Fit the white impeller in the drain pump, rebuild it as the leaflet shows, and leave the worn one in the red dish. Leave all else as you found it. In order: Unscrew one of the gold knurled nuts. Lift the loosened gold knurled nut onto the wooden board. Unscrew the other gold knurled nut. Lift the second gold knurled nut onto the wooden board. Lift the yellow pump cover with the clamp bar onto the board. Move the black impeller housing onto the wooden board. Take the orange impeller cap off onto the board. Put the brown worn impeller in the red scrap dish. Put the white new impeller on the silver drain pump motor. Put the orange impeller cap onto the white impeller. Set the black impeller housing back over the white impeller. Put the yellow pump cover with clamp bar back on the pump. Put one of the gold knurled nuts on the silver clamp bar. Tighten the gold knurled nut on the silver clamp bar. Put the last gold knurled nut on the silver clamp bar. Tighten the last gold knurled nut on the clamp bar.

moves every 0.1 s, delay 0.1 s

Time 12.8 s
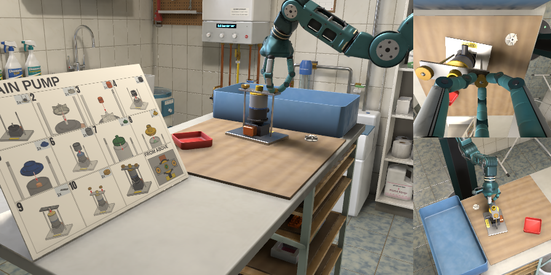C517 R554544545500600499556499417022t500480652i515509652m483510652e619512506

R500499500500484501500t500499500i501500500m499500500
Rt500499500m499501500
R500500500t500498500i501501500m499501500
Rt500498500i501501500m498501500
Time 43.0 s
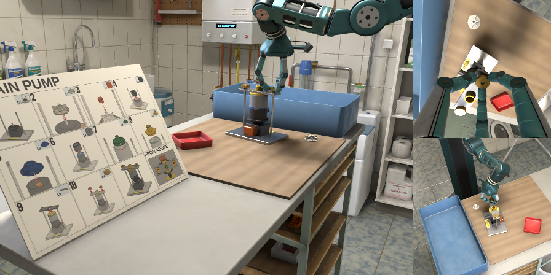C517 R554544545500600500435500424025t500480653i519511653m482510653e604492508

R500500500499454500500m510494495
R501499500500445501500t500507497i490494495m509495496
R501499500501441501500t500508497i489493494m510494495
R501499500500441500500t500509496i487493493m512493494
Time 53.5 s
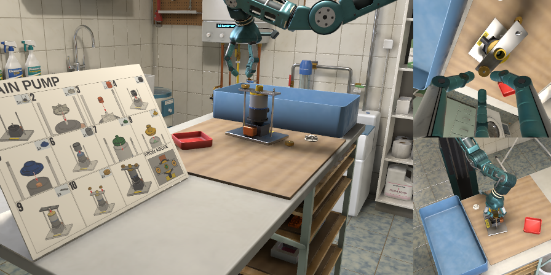C517 R532535564500600499446500416036t500474652i523513652m477513652e585492526

hold
hold
hold
hold
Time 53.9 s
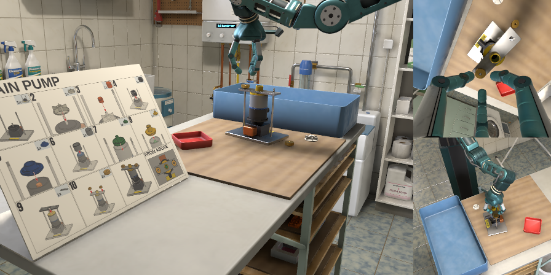C517 R534534562500600500446500416036t500474652i523513652m477513652e585492525

hold
hold
hold
hold
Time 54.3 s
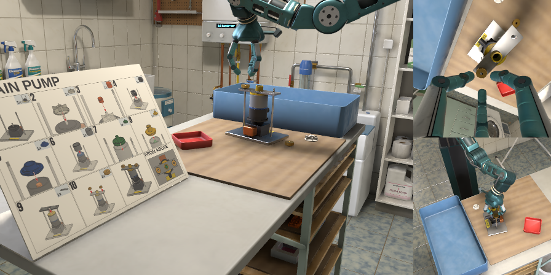C517 R534534562500600500446500416036t500474652i523513652m477513652e585492526

R498508502
R498515503
R499512502
hold
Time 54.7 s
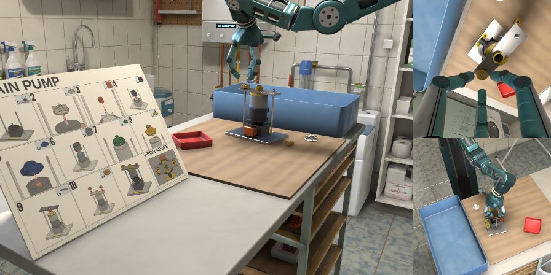C517 R534538563500600500446500416036t500474652i523513652m477513652e585492526

hold
hold
hold
hold
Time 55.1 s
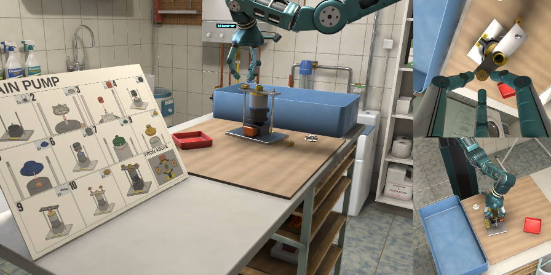C517 R534538563500600500446500416036t500474652i523513652m477513652e585492526

hold
hold
hold
R501505500500506500500
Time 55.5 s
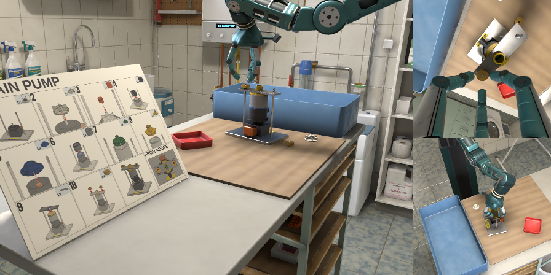C517 R534538563500600500446500416036t500474652i523513652m477513652e585492526

R501511500500511500500
R500515500500510500500
R499515500500507500500t500503500i499499500m501499500
R500510500t500505500i497498500m503498500
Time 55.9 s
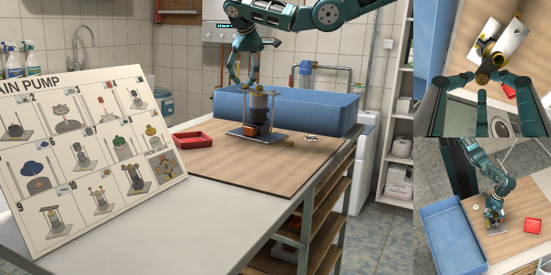C517 R534543563500600500437500423036t500474652i523513652m477513652e585491526

Rt500505500
Rt500505500i497498500m503498500
Rt500505500i497498500m503498500
Rt500500499i497498501m503498501
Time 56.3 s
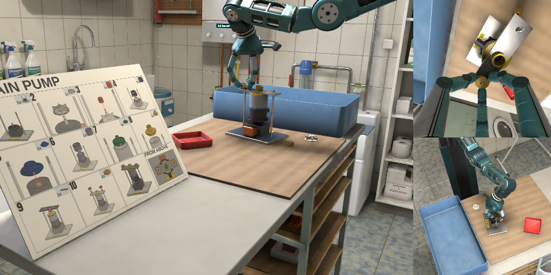C517 R534544563500600500435500424027t500480653i520511652m480511652e584490526

Rt500499499i497498500m499501500
Rt500499500i499499500
Rt500506498i494497497m506496497
Rt500511497i490494495m512493495
R500500500500497500500t500507498i493496497m508495497
